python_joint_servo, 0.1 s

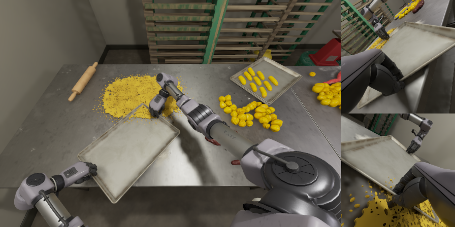R joints 47 24 41 62 -102 -101, 561 -365 18, 1 18 -98, 3 98 18, 2, tips 14 35 125, 21 52 126, 5 52 125, -11 51 122, -28 48 109. L joints 38 -4 64 44 -98 -82, 576 89 17, 0 -18 -98, 4 98 -18, 2, tips 15 -36 124, 21 -53 126, 5 -54 125, -11 -52 122, -28 -49 109. Torso joints 481. Base. Head -51 56. Camera 205 -55 732, 35 -43 -83, -78 -63 0
right.servo_j([0.828, 0.412, 0.708, 1.085, -1.783, -1.757])
right.gripper.move(0.002)
right.move_thumb(0.014, 0.035, 0.125)
right.move_index(0.021, 0.052, 0.126)
right.move_middle(0.005, 0.052, 0.125)
right.move_ring(-0.011, 0.051, 0.122)
right.move_little(-0.028, 0.048, 0.109)
left.servo_j([0.666, -0.077, 1.109, 0.773, -1.711, -1.423])
left.gripper.move(0.002)
left.move_thumb(0.015, -0.036, 0.124)
left.move_index(0.021, -0.053, 0.126)
left.move_middle(0.005, -0.054, 0.125)
left.move_ring(-0.011, -0.052, 0.122)
left.move_little(-0.028, -0.049, 0.109)
torso.move(0.481)
base.move(0.000, 0.000, 0.000)
head.move(-0.890, 0.978)

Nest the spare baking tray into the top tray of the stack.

right.servo_j([0.828, 0.414, 0.716, 1.083, -1.787, -1.749])
right.gripper.move(0.000)
right.move_thumb(0.021, 0.077, 0.102)
right.move_index(0.019, 0.027, 0.113)
right.move_middle(0.005, 0.041, 0.119)
right.move_ring(-0.010, 0.045, 0.120)
right.move_little(-0.029, 0.049, 0.109)
left.servo_j([0.666, -0.075, 1.120, 0.776, -1.716, -1.413])
left.gripper.move(0.000)
left.move_thumb(0.021, -0.074, 0.103)
left.move_index(0.019, -0.030, 0.114)
left.move_middle(0.005, -0.043, 0.119)
left.move_ring(-0.011, -0.047, 0.120)
left.move_little(-0.028, -0.048, 0.109)
